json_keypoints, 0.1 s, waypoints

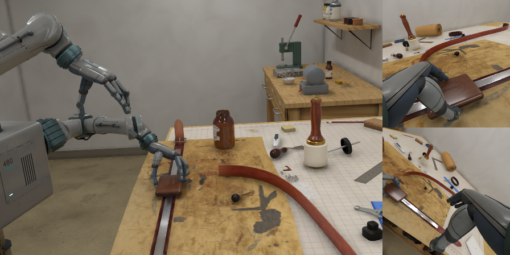R 432 0 344, 0 0 -100, 93 36 0, 93, tips 15 -10 122, 21 103 119, 4 105 123, -13 105 119, -28 101 98. L 457 288 36, 22 -46 -86, -95 -32 -7, 74, tips 15 1 122, 21 -83 123, 3 -93 123, -13 -94 120, -28 -100 99. Camera 996 -878 581, -35 89 -28, 94 34 -8
{"right": {"points": [432.4, -0.3, 464.4, 379.7, -20.6, 344.4, 485.2, 20.1, 344.4], "thumb": [14.8, -9.7, 122.0], "index": [21.3, 103.4, 119.1], "middle": [3.9, 105.1, 122.9], "ring": [-12.6, 105.4, 119.5], "little": [-28.4, 101.5, 98.4]}, "left": {"points": [431.4, 343.4, 139.5, 413.0, 272.7, 33.3, 501.6, 302.5, 39.5], "thumb": [14.7, 0.6, 122.3], "index": [20.9, -83.4, 123.0], "middle": [3.5, -93.0, 123.1], "ring": [-13.0, -93.6, 119.7], "little": [-28.4, -100.5, 98.6]}}

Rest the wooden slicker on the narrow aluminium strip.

{"right": {"points": [432.0, -0.1, 463.8, 379.3, -20.5, 343.8, 484.8, 20.3, 343.9]}, "left": {"points": [432.3, 343.1, 139.7, 420.0, 274.9, 34.0, 495.3, 300.2, 38.9], "thumb": [14.7, -1.4, 122.3], "index": [20.9, -82.4, 123.0], "middle": [3.5, -92.5, 123.1], "little": [-28.4, -100.0, 99.1]}}
